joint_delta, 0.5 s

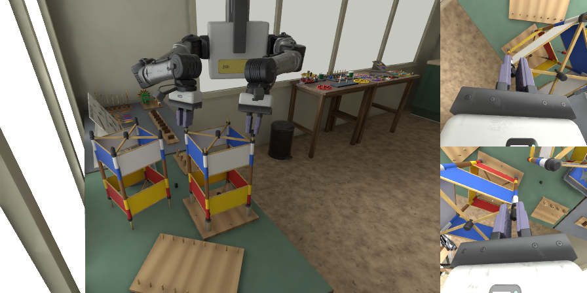R joints 78 33 -65 75 66 -102 72, 654 -253 358, 13 -9 -99, -58 -82 0, 13. L joints 90 -6 -86 33 79 -68 19, 747 -47 364, 39 -16 -91, -37 -93 0, 13. Torso joints 402. Camera 1405 -191 676, -87 6 -48, 7 100 -1

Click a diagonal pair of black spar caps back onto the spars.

R492500496502490509502487 L491500499499495508500488
